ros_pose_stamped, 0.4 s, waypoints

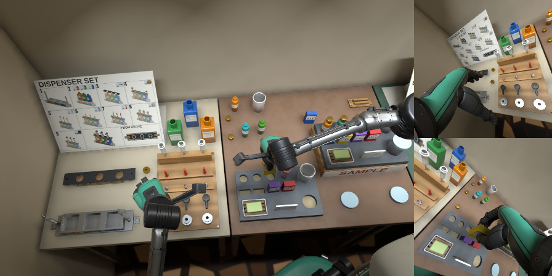R 476 -34 209, -17 0 -99, 86 -49 -15, 13, tips 15 33 124, 24 61 125, 7 62 125, -10 43 56, -22 42 50. L 538 296 241, 1 1 -100, -100 0 -1, 96, tips 15 12 123, 21 -106 124, 4 -106 125, -13 -107 122, -28 -104 102. Base. Camera 216 294 1056, 45 -22 -87, -53 -84 -6
right_pose: {position: {x: 0.4762, y: -0.0337, z: 0.2085}, orientation: {x: -0.859, y: -0.505, z: 0.075, w: 0.042}}
right_gripper: {position: 0.0135}
right_thumb: {thumb_x: 0.0149, thumb_y: 0.0326, thumb_z: 0.1239}
right_index: {index_x: 0.0239, index_y: 0.0606, index_z: 0.1254}
right_middle: {middle_x: 0.0066, middle_y: 0.0615, middle_z: 0.1248}
right_ring: {ring_x: -0.0100, ring_y: 0.0431, ring_z: 0.0556}
right_little: {little_x: -0.0220, little_y: 0.0419, little_z: 0.0505}
left_pose: {position: {x: 0.5384, y: 0.2956, z: 0.2409}, orientation: {x: -0.707, y: 0.707, z: 0.000, w: 0.005}}
left_gripper: {position: 0.0960}
left_thumb: {thumb_x: 0.0151, thumb_y: 0.0120, thumb_z: 0.1231}
left_index: {index_x: 0.0211, index_y: -0.1057, index_z: 0.1242}
left_middle: {middle_x: 0.0040, middle_y: -0.1062, middle_z: 0.1253}
left_ring: {ring_x: -0.0125, ring_y: -0.1069, ring_z: 0.1215}
left_little: {little_x: -0.0281, little_y: -0.1044, little_z: 0.1022}
base: {forward: 0.0000, left: 0.0000, turn_left: 0.000}

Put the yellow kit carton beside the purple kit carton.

right_pose: {position: {x: 0.4737, y: -0.0094, z: 0.1176}, orientation: {x: -0.858, y: -0.505, z: 0.077, w: 0.047}}
right_gripper: {position: 0.0000}
right_thumb: {thumb_x: 0.0160, thumb_y: 0.0431, thumb_z: 0.1205}
right_index: {index_x: 0.0228, index_y: 0.0543, index_z: 0.1235}
right_middle: {middle_x: 0.0063, middle_y: 0.0563, middle_z: 0.1228}
right_ring: {ring_x: -0.0104, ring_y: 0.0425, ring_z: 0.0558}
right_little: {little_x: -0.0215, little_y: 0.0415, little_z: 0.0507}
left_pose: {position: {x: 0.5384, y: 0.2955, z: 0.2415}, orientation: {x: -0.707, y: 0.707, z: 0.000, w: 0.005}}
